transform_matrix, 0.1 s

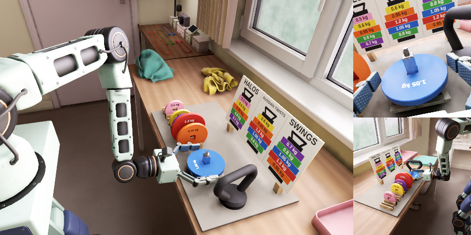R 523 156 805, 98 4 -19, 4 -100 0, 138. Base. Camera 251 -375 1421, 23 77 -59, 96 -28 2
matrix: 0.190 0.036 0.981 0.523 0.007 -0.999 0.036 0.156 0.982 0.000 -0.191 0.805; gripper: 0.138
base: 0.000 0.000 0.000

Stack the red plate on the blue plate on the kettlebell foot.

matrix: 0.194 0.037 0.980 0.522 0.007 -0.999 0.037 0.156 0.981 0.000 -0.194 0.817
